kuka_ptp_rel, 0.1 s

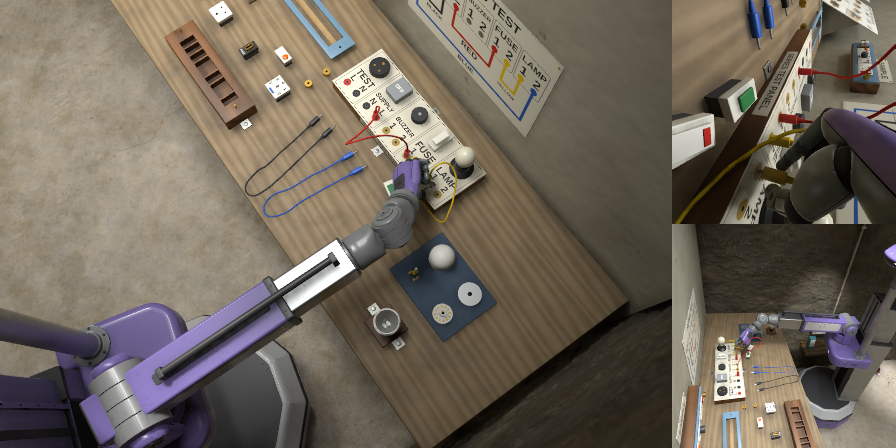R joints -11 94 129 40 -49 -111, 784 235 64, 75 2 -66, -2 100 0, 3, tips 15 32 122, 16 62 122, 6 37 87, -8 31 78, -19 32 70. Torso joints 461. Base. Camera 478 -188 1391, 6 29 -96, 93 -37 -6

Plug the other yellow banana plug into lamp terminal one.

PTP_REL {A1 0.02, A2 -0.29, A3 0.0, A4 0.18, A5 0.21, A6 -0.27}
GRIP(0.4)
SET_thumb({thumb_x -0.4, thumb_y 1.9, thumb_z 0.6})
